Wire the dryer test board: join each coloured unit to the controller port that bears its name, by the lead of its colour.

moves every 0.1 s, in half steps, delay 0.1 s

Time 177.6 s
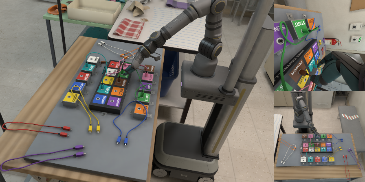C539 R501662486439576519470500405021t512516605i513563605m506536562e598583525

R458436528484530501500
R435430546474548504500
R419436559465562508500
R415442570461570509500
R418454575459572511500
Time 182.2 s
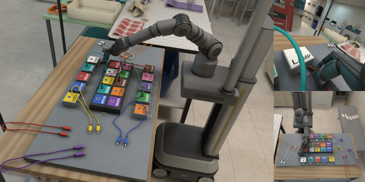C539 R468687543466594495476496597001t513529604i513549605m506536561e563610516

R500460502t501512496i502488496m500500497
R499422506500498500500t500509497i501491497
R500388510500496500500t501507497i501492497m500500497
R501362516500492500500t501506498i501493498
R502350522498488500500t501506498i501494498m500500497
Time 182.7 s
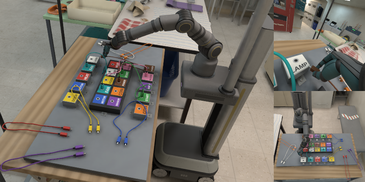C539 R468674544466594495475496597002t513528604i513549605m506536557e566605518

R502366536496478499500t501505499i501495499
R502402559494464499500i501496499m500501499
R502462569494456499500t500505499
R501528563496460499500m500500501
R500586545498470500500t500504499
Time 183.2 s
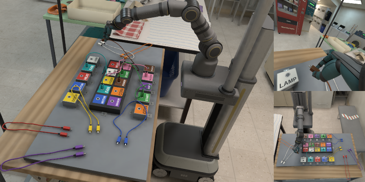C539 R468654553468594485456499590003t513528604i514550606m506537554e573595528

R500624524m500500502
R500636510
R501628504i500496499
R502604502
R502578502
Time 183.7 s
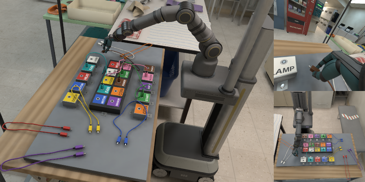C539 R468678557470594482447500585003t513528604i513550606m506537556e568599530

R502552502492500512500
R505534503479500532500
R507522505466500551500
R509512507460500564500
R509510507460500564500
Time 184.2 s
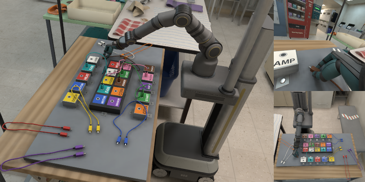C539 R468687557454584471447500585003t513528604i513550606m506537556e565603528

R509510507465500557500e484522499
R507508505472500548500
R505508505478500536500
R503504504484500525500
hold
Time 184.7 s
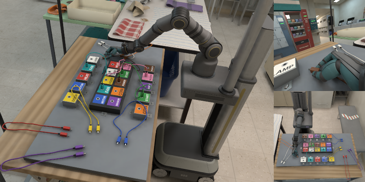C539 R469688557429555456447500585003t513528604i513550606m506537556e563606529

hold
hold
hold
R504472499502498498500t499506499i501494498m499500501
R510442496503492495500t500514495i502486494
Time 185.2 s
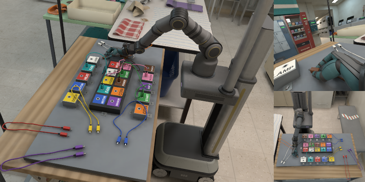C539 R469688557427551454447500585003t513528604i513550606m506537556e562607529

R519412491507482491500t502523491i504478489m500500499
R526404487510470486500t503526488i505476487m500500498
R530408487513464483500
R530420489515462481500i504476488m500500498
R529432489517462483500m500500498
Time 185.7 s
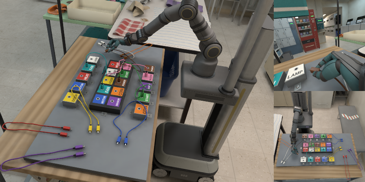C539 R473672554439559447434500575001t512529604i514548605m505537555e572596535

R527440489518462485500
R529446489520460484500
R532448486522456484500
R537448481527448483500
R541448479533440482500
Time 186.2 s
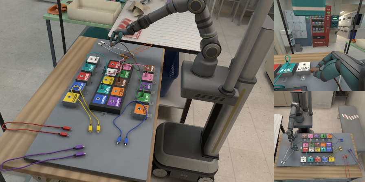C539 R480660552462572442416499555001t512530604i514549605m505537554e582589540

R546454476540434483500
R550464475542432485500
R550474473543432488500
R550484471543430492500
R550490471544430498500t505524489m500501499
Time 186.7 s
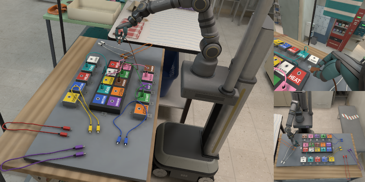C539 R490653547494589455401499512001t512530604i514549605m505537554e587586539

R552496471543430503500
R552498471542430507500
R554498470541430511500
R553498468539428515500
R556500470538430520500
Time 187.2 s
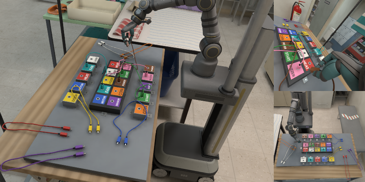C539 R501652541505599484407499464001t513530604i514549605m505538553e592584538

R556500470537430524500
R556500472535430526500
R556500472531430529500
R556500474528430532500
R556500474524430534500
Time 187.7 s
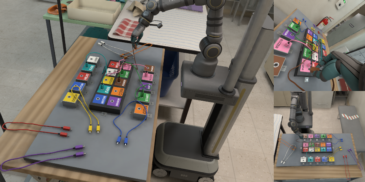C539 R512652536489599508435499424001t513530604i514549605m505538553e603581537

R557500476521430537500
R557502476517430540500
R557502478511430541500
R557506478507430541500
R555512480503430542500
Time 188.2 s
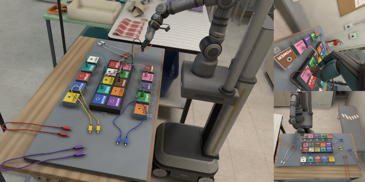C539 R523652531459591507479498402001t513530604i514549605m505538553e615580537

R554526482501432542500
R548544485497436539500
R533568490497454529500
R517586495
R506586499
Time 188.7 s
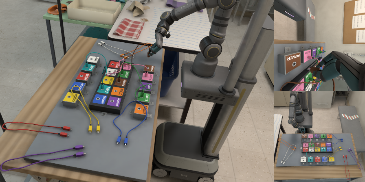C539 R532660527438577485521498402001t513530604i514549605m505538553e616580538

R502570500
R500544502
hold
hold
hold
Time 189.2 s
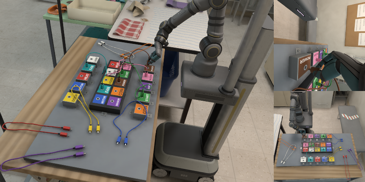C539 R532671527437576483524498403001t513530604i514549605m505538553e607581538

hold
hold
hold
R498500498
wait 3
Rt505524489
hold
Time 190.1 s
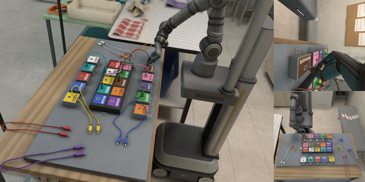C539 R532671526437576484524499403001t513530604i514549605m505538553e606581538

hold
hold
hold
R500504502497500496500
R501508504495500493500
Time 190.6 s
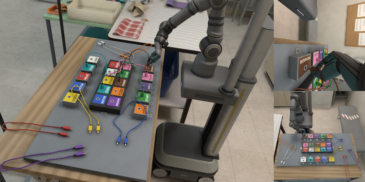C539 R532671526437576484524499403001t514529604i514549605m505538553e606581538

R501510504
R498512502497500494500
R498510500
R498510500
R500510500
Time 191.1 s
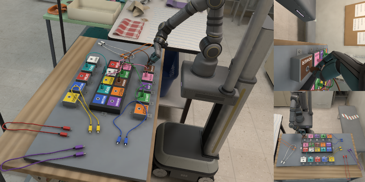C539 R532673527440578482523495403001t514529604i514549605m505538553e603581538

R500510502
hold
hold
hold
R498508502t504527487i505473485
